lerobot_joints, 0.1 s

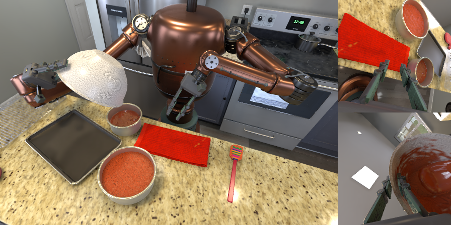R joints 39 42 -5 68 -22 84 45, 602 -287 383, -1 89 46, -52 39 -76, 18. L joints 67 59 -50 133 -113 78 93, 447 54 136, 43 -36 -83, 2 -91 41, 37. Torso joints 424. Camera 1029 175 712, -70 -18 -70, -28 96 4
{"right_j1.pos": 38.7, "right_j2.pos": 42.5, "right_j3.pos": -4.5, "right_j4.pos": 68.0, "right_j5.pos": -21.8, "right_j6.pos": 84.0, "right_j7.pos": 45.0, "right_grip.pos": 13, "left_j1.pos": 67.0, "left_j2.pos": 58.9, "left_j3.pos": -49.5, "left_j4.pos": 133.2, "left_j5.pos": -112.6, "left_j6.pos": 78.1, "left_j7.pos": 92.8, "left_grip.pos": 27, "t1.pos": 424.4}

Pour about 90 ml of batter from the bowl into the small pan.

{"right_j1.pos": 36.8, "right_j2.pos": 40.1, "right_j3.pos": -4.3, "right_j4.pos": 66.0, "right_j5.pos": -19.1, "right_j6.pos": 82.4, "right_j7.pos": 46.8, "right_grip.pos": 0, "left_j1.pos": 67.0, "left_j2.pos": 58.9, "left_j3.pos": -49.5, "left_j4.pos": 133.3, "left_j5.pos": -112.6, "left_j6.pos": 78.1, "left_j7.pos": 92.8, "left_grip.pos": 27, "t1.pos": 424.5}
